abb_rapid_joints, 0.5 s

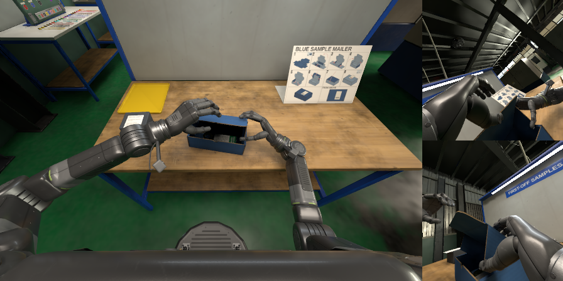R joints 13 12 4 84 117 -63 -49, 485 -129 978, 13 97 -20, 67 6 74, 76, tips 15 1 125, 21 91 126, 4 92 125, -13 89 122, -27 91 109. L joints 42 49 -56 126 45 -7 14, 403 -2 1096, 42 -74 -53, -21 49 -85, 47, tips 15 -16 125, 21 -78 125, 4 -78 125, -12 -79 122, -28 -80 109. Torso joints 342. Base. Head 0 52. Camera 71 1 1426, 61 0 -79, 0 -100 0
T_ROB_R: MoveAbsJ [12.5,12.5,4.4,83.8,116.7,-62.6,-48.7], vmax, fine, tool0;
T_ROB_R: g_MoveTo 76.0;
T_ROB_R: Set_thumb [15.1,0.6,125.0];
T_ROB_R: Set_index [20.7,91.1,125.9];
T_ROB_R: Set_middle [4.1,92.2,125.3];
T_ROB_R: Set_ring [-12.7,88.7,121.9];
T_ROB_R: Set_little [-27.2,90.8,108.6];
T_ROB_L: MoveAbsJ [41.8,49.5,-56.3,126.4,44.7,-6.8,13.9], vmax, fine, tool0;
T_ROB_L: g_MoveTo 47.2;
T_ROB_L: Set_thumb [14.8,-15.7,124.7];
T_ROB_L: Set_index [20.6,-77.9,125.2];
T_ROB_L: Set_middle [4.4,-77.9,125.2];
T_ROB_L: Set_ring [-12.3,-78.7,121.7];
T_ROB_L: Set_little [-27.7,-80.1,109.4];
Set_torso [341.9];
Set_base [0.0,0.0,0.0];
Set_head [0.0,51.6];

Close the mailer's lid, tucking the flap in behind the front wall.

T_ROB_R: MoveAbsJ [12.6,12.5,4.3,83.7,116.7,-62.6,-48.7], vmax, fine, tool0;
T_ROB_R: g_MoveTo 52.8;
T_ROB_R: Set_thumb [15.7,11.5,125.4];
T_ROB_R: Set_index [20.6,83.3,126.2];
T_ROB_R: Set_middle [4.2,87.5,125.3];
T_ROB_R: Set_ring [-12.7,87.7,121.9];
T_ROB_R: Set_little [-27.1,87.6,108.9];
T_ROB_L: MoveAbsJ [60.4,44.8,-68.5,113.6,53.8,-2.5,13.5], vmax, fine, tool0;
T_ROB_L: g_MoveTo 47.1;
T_ROB_L: Set_thumb [15.1,-16.0,124.1];
T_ROB_L: Set_index [21.1,-77.6,125.2];
T_ROB_L: Set_middle [4.4,-77.8,125.2];
T_ROB_L: Set_ring [-12.3,-78.2,121.7];
T_ROB_L: Set_little [-27.7,-80.2,109.3];
Set_base [-0.1,0.2,0.0];
